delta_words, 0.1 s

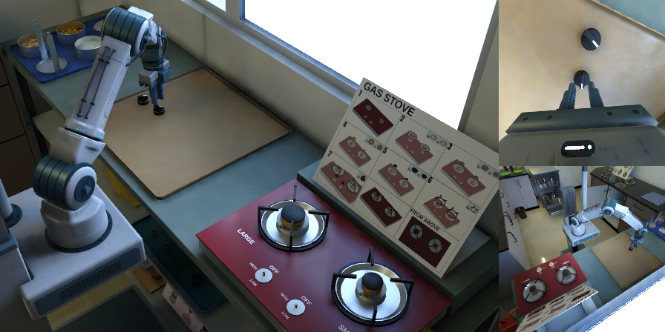R -302 1054 1536, 0 100 0, 44 0 90, 23. Base. Camera 1114, 0 66 75, 100 0 0

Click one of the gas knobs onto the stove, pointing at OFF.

R down 14 near 1 cw 1 B500500500
